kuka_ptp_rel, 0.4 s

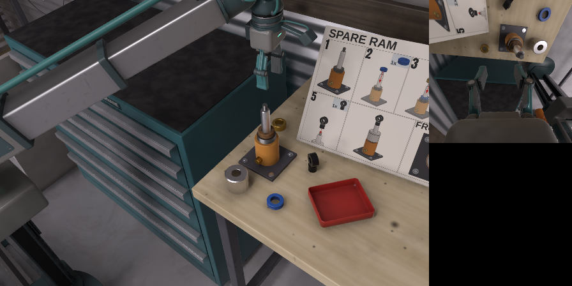R joints -57 107 211 211 0 -107 -130, 510 710 1112, 0 0 -100, 13 -99 0, 55. Torso joints 597. Base. Camera 960 117 1646, -54 47 -70, 74 66 -13

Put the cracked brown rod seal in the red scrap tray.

PTP_REL {A1 1.61, A2 -4.50, A3 -16.8, A4 -16.8, A5 -0.01, A6 4.50, A7 -1.61}
